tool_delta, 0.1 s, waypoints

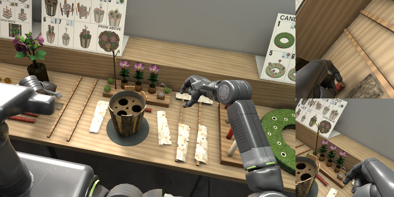R 166 619 593, -38 92 11, -11 -16 98, 26, tips 15 18 124, 15 76 125, 6 43 74, -10 40 66, -21 39 60. L -421 899 808, -18 98 3, -18 0 -98, 32, tips 15 -15 108, 16 -79 108, 6 -44 74, -10 -40 66, -21 -40 59. Base. Camera 1796, 4 73 68, 100 -6 0

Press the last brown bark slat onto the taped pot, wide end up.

R500500500500500500499t500500500i500500500m500500500r500500499l500500500 L504500519t500500500i500500500m500500500r500500500l499500500 B500500500
